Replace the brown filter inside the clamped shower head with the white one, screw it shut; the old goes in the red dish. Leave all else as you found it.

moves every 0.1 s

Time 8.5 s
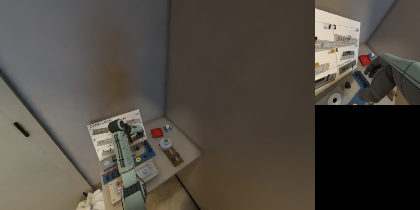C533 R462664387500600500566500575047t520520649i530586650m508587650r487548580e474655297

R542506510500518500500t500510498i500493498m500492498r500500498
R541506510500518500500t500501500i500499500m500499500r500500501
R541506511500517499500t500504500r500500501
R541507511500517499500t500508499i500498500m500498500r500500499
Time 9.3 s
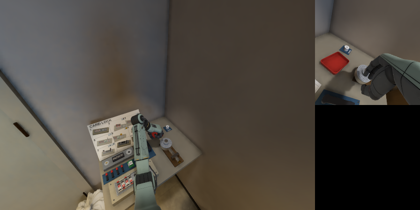C533 R499671396499600500595501530032t520531648i530582650m508583649r487548579e486650307

R538514510501517499500
R536513509501516499500i500501500
R529511507500513500500
R521508505500509500500
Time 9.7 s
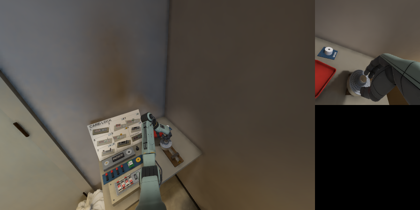C533 R514677400499600500600501506039t519527648i531585650m508585650r487549580e492645313

R515506503500507499500
R511504502500505499500
R506502501
R502501501
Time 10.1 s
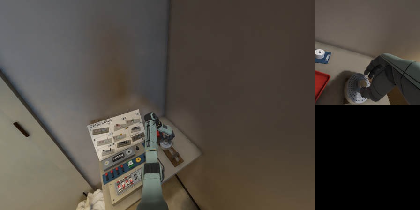C533 R519679401500600499600500498039t519527648i531585650m508585650r487549580e494644315

R500500500501500500500
hold
hold
hold
hold
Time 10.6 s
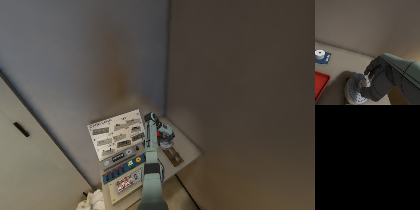C533 R519679401500600500600500498039t519527648i531585650m508585650r487549580e494644314

R500505500t500501500i500499500m500499500
R500511499t501504500r500500499
R500513497499500500500t500501500r500499500
R500512497t501504500i500498500m500498500r500500499
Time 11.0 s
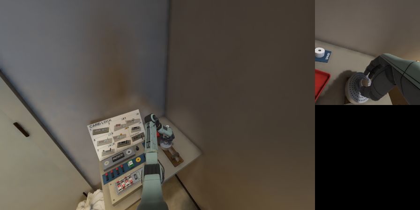C533 R519683401500600500600500498036t519529648i530584650m508584650r487548579e494645314

R500510499t500499500i500499500m500500501r500500501
R500507499
R500503499m500501500
hold
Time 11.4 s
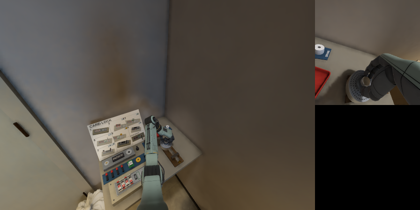C533 R519686400500600499600500498036t519529648i530583650m508584650r487548580e494646313

hold
R500500500
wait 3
Rt500503500i500497500m500497500
Rt500504500i500496500m500495500
Ri500496500m500495500
Rt500503500i500496500m500495500
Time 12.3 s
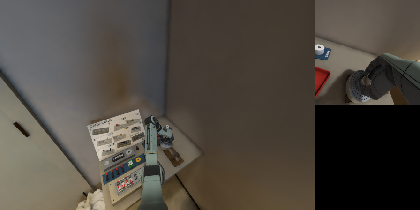C533 R519686400500600500600500498027t520532648i531579650m508579650r487548580e494646313

Rt500503500i500496500m500495500
Rt500500501i501500500m500500499
Rt501507498i500497499m500496498r500500498
Rt501516496i499493498m500493497r500500496
Rt502523493i498489497m499489496
Rr500500496
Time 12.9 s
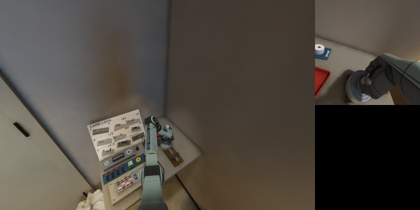C533 R519686400500600499600500498023t519535648i531577650m508577649r487548577e494646313

R500499500500498500500t502522493i498488497m499488496r500500497
R500499500500493500500m500488496r500500497
R500500500500487500500r500500497
R500500500500481500500r500501497
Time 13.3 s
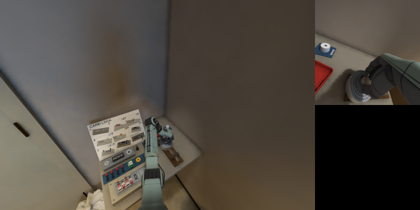C533 R519686400500600499599500513023t520535648i531577650m508577650r487548573e495648310

R500499500500475500500
R500500500500469500500r500501497
R500500500500465501500
R500500500501462501500r500501497
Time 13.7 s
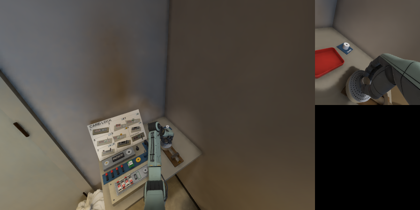C533 R519686400500600499581501559023t520535648i531577650m508577650r487550569e498656300

R500500500501462500500
R501500500500463500500
R501500500500464500500r500502499
R500500500500465501500
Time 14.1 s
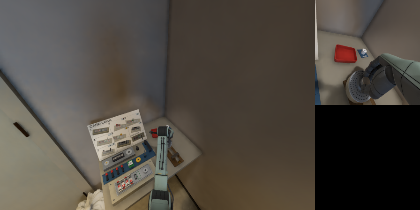C533 R519686400501600500537500593023t520535648i531576650m508576650r486551567e503661292

R500501500500465501500
R500501500500464500500
R500500500500464500500
R500501501500464501500
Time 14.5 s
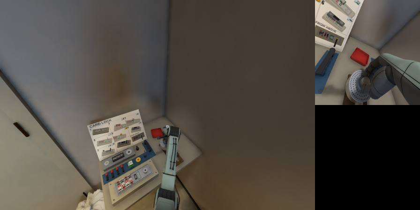C533 R519686400501600500482500598023t520534648i531576650m508576650r486552567e510660292

R500501501500463501500
R500500500499462500500
R500501501499461500500
R500501501499461501500
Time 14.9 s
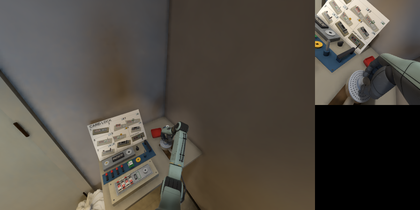C533 R519686400501600501431500572023t521534648i531576650m508575649r486552567e518653301

R500500500499461501500t500523493m500491497
R500500500499463500500
R500500501500466500500
R500500500500473500500
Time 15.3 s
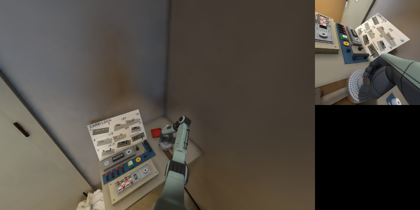C533 R520686400500600501404499526023t521534648i531576650m508576650r486552567e523640314

R500500500499486500500
hold
hold
hold
Rt499517495i499492497m500493497
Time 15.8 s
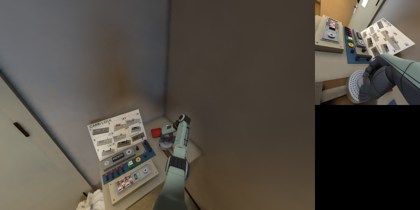C533 R520686400500600501402500519023t520534648i531576650m508576650r486552567e524636318

Rt498516495m500494497
hold
Rt499516496
Rt500509498i499496499m500496499
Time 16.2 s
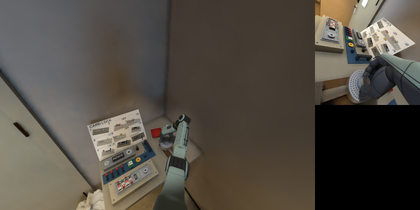C533 R520686400500600500402500519023t519534648i531576649m508576650r486552567e524636318

Rt501501500i500499500m500499500
Rt501500500i500501500m500501500
R500500501500501500500t500499500
R500501500500508500500i500501500m500501500
R500501500500520500500t500499500i500501500m500501500
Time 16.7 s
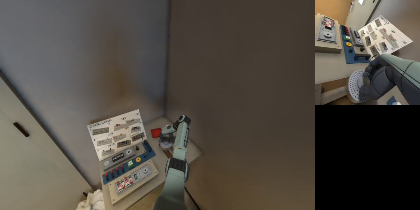C533 R520686400500600500404500529027t520532649i531578650m508578650r486552567e524637316

R500500499500530500500t500496500i500505500m500504500
R499500499500535500500t500494500i500506500m500507500r500498505
R499501499500537499500t500496500r500496508
R499501500500538499500t500499500i499502500m500503500r500497509
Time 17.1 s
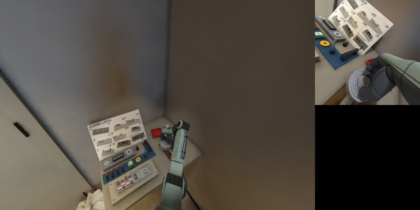C533 R520686400501600500433501574038t520527649i531584650m508584650r487549573e519651304

R500500500501538500500r500499507
R500500500501537500500r500500505
R499501500500536500500
R499501500500536499500
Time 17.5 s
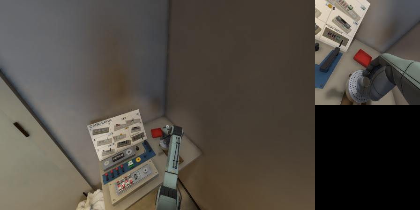C533 R519686400500600500484500599038t520528649i530584650m508585650r487549579e512659294

R500501500500536499500
R500500500500535499500
R499500500500535499500
R499501500499536499500
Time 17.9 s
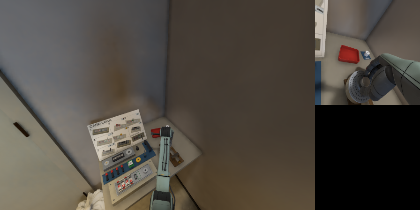C533 R519686400500600500538500593038t520528649i530584650m508585650r487549579e505662291

R499501500499536500500
R499501500499537499500
R500500501499538499500
R500500501499538499500
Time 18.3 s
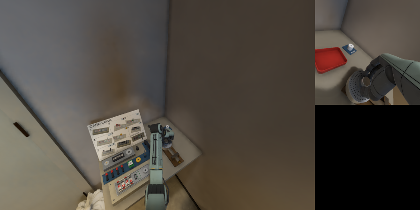C533 R520686400499600501582500557038t520528649i530584650m508585650r487549579e499658297

R499500500499537499500
R499500500499537500500
R500500500499538500500
R500500500499527499500
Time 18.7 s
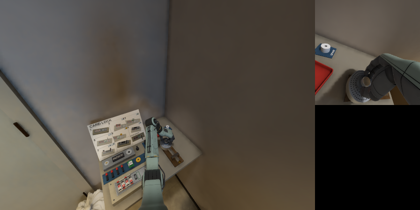C533 R519686400500600501600500505038t520528649i530584650m508585650r487549579e495649309

hold
R500499500499502500500
hold
Rm500499500
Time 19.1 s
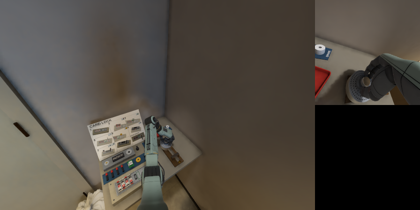C533 R519686401500600500600500500038t520528649i530584650m508585650r487549579e494646312

Rt500504500i500497500m500495500
Rt500505500i500496500m500495500
Ri500496500m500494500
Rt499504500i500496500m500494500
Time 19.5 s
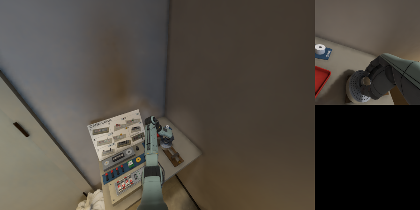C533 R519686400500600500600500500029t520532649i530580650m508579650r487549579e494646312

Rt499504500i500496500m500494500
Rt499499500i500496500m500500499
Rt500499500i500496500
Ri500495500
Rt500506499i500499499m500496499
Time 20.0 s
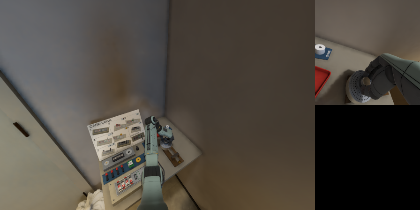C533 R519686400500600500600500500027t520531649i531576650m508579650r487549579e494646312

Rt501510498i500497499m500493499r500500497
Rm500494499r500500496
R499500500500499500500t500510498i499496499m500494498
R500500500500487500500r500500497
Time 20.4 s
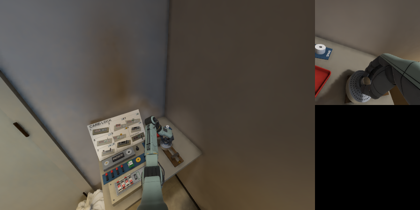C533 R519686400500600499600500504024t520534649i531576650m508578650r487549576e494646312

R500500500500471500500r500500497
R500500499500463501500t500511498m500493498r500500497
R500500499500460501500t500512497i499495499r500501497
R500500499500460500500t500514496i499494498m500492497r500501497
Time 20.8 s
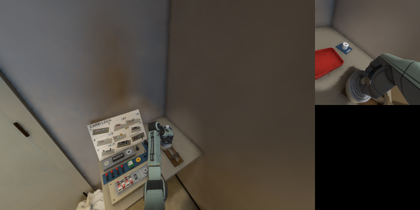C533 R519686400500600499582501557024t520534649i530576650m508577650r487549572e498656300

R500500500501461500500r500501497
R500500500501463501500r500501497
R500500499500464501500
R500500500500465501500
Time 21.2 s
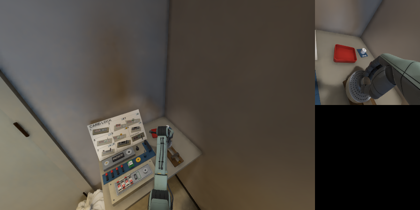C533 R519686400501600499538500592023t520534649i530576649m508577650r487550569e503661292

R500500500500465501500r500501499
R501500500500465501500
R501500500500465501500
R501500500500464501500
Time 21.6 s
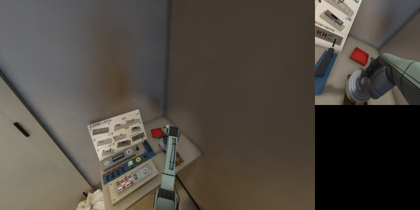C533 R519686400502600500485500599023t521534649i530575649m508577649r487551568e510660292

R501499500500463501500
R501499500499463501500
R501500500499462501500
R501500500499461501500
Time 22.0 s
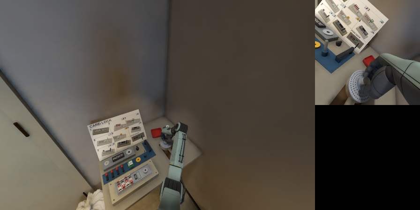C533 R520686400501600501433500575023t521534649i530575649m508577649r487551568e517654300

R501499500499461501500t498514497i500496499
R501499501499463501500
R501499501499465501500
R500499500499472500500
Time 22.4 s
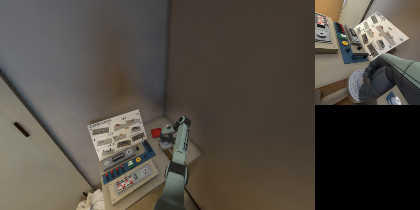C533 R520686400500600501404500529023t521534649i531576650m509577649r487551568e523641314

R500499500499486500500
hold
hold
Rt498510497m499494498
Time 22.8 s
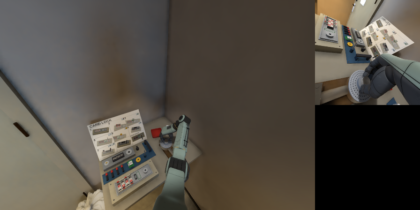C533 R520686400500600501402500522023t520534649i531576650m509577649r487551568e524637317

R500499500499501500500t499504499i500498500m500498499
R500499500499502500500t501500500i500501500m501500500
R500499500500506500500t500499500m500501500
R500500500500518500500i500501500
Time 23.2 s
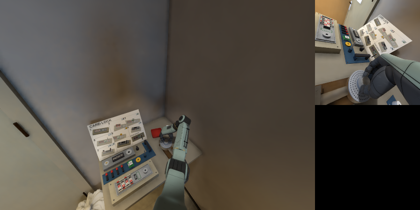C533 R520686400500600500405500530027t521532649i531578650m509578650r487551568e524638316

R500500500500529500500t500499500i500501500m500501500
R500500499500534500500t500498500i500503500m500503500
R500500499500537499500t500494500i500506500m500506500r500499503
R499501500500539499500t499496500i499506500r500499506
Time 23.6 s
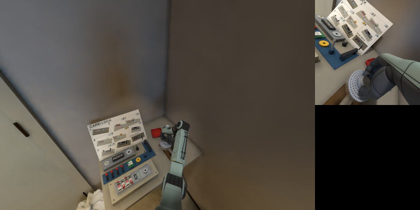C533 R520686400501600500434501575035t520528649i531582650m508582650r487551569e519651304

R499501500500538500500i499504500r500499506
R499501499500537500500r500499507
R499500500500536500500r500499506
R500500500500536499500r500499505
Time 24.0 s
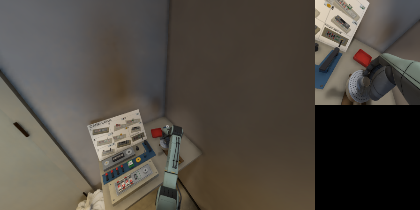C533 R520686400500600500485500599038t520527649i530585650m508584650r487549578e512659294

R500501500500536499500
R499501500500536499500
R499501500500536499500
R499501500500536499500
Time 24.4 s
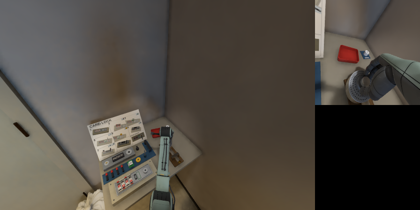C533 R520686400500600500540500592038t520527649i530585650m508584650r487549579e505662291

R499501500499536499500
R499500501499536499500
R500500501499537499500
R500501500499539499500
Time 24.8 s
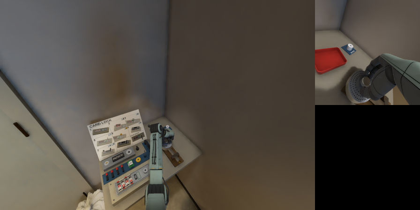C533 R520686400500600501583500556038t520527649i530585650m508584650r487549580e499658297

R499500500499539500500
R499500500499539500500
R500500500498537499500
R499500500498523499500
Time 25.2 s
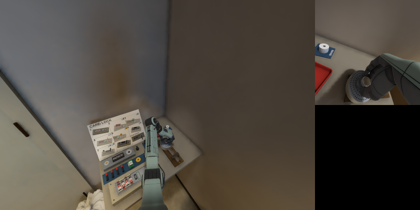C533 R519686400500600500600500503038t520527649i530585650m508584650r487549580e495648310

hold
hold
hold
hold
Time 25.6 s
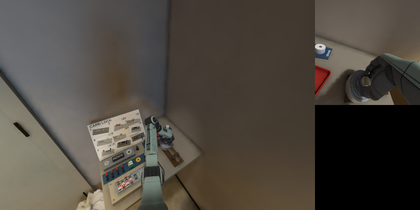C533 R519686400500600500600500501038t520527649i530585650m508584650r487549580e494646312

Rt500503499i500499500m500498500
Rt500507499i500495500m500495500
Rt500506500
R501499500i500495500m500495500
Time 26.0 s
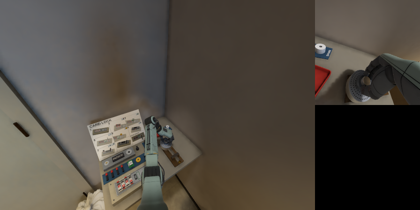C533 R519686400500600499600500501028t520533649i530580650m508580650r487549580e494646312

Rt500503500i500495500m500495500
R500500500t500498500i500495500m500495500
Ri500495500m500500499
Rt500504499i500499500m500498499
Rt500510498i500497499m500496498r500500498
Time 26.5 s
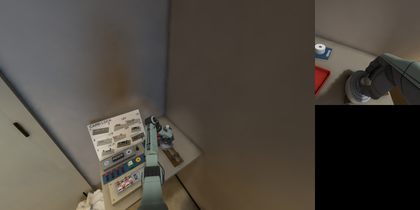C533 R519686400500600499600500501026t520532649i531577650m508577650r487549579e494646312

Rt501514497i499495498m500494498r500500496
R500500500500497500500
R500500500500483500500i499494498m499493498r500500497
R500500500501468500500t500512497r500500497
